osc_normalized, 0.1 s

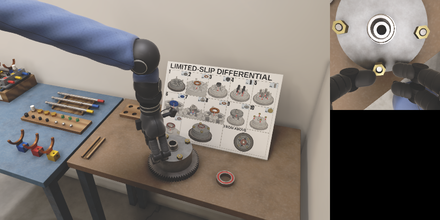R 540 -672 881, 0 -1 -100, -99 -17 0, 22, tips 0 -25 160, 15 20 160, -15 20 160. Base. Camera -132 -587 1524, 81 -15 -57, -22 -97 -6

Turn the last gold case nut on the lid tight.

[0.031, -0.018, 0.000, 0.000, 0.000, 0.000, 0.74, 0.000, 0.000, 0.000, 0.000, 0.000, 0.000, 0.000, 0.000, 0.000, 0.000, 0.000, 0.000]
